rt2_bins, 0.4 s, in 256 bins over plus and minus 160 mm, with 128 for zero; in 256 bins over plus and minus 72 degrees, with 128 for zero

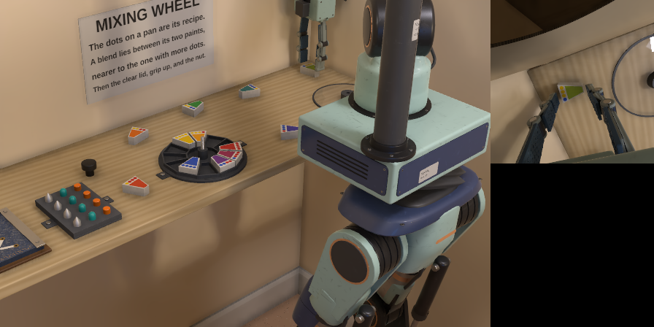R 568 -354 45, 2 0 -100, -100 9 -2, 56. Base. Camera -773 1053 861, 65 -57 -51, -66 -75 1

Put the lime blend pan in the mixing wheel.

0 128 128 121 128 128 128 151 128 128 128
